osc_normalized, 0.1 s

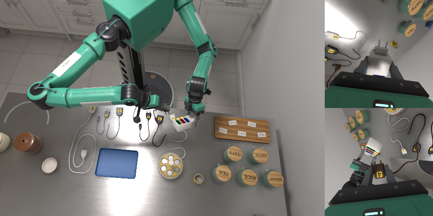R 499 -306 330, 48 50 -72, -65 -35 -68, 34. L 622 -227 234, 34 -42 -84, 84 -27 47, 58. Camera 753 -627 1231, -26 32 -91, 74 68 2

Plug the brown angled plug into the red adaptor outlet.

[0.070, 0.036, 0.048, 0.082, 0.072, -0.122, 0.55, 0.000, 0.000, 0.000, 0.000, 0.000, 0.000, 0.13]
